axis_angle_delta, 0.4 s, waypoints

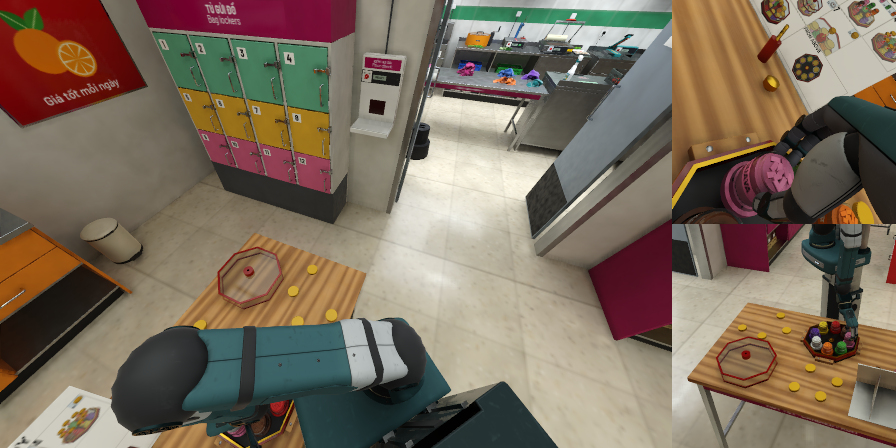R 144 409 79, 0 0 -100, 24 97 0, 40, tips 15 18 124, 21 73 125, 4 73 125. Base. Head -25 48. Camera 12 140 949, 61 -28 -74, -42 -91 0

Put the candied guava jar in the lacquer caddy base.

position: 0.0 0.1 -1.8; rotation: 0.11 0.21 -0.97 0.7; gripper: 2.6; thumb: 0.1 1.9 -0.4; index: 0.0 -1.2 -0.3; middle: 0.0 -0.6 -0.2
base: 0.0 0.0 0.0
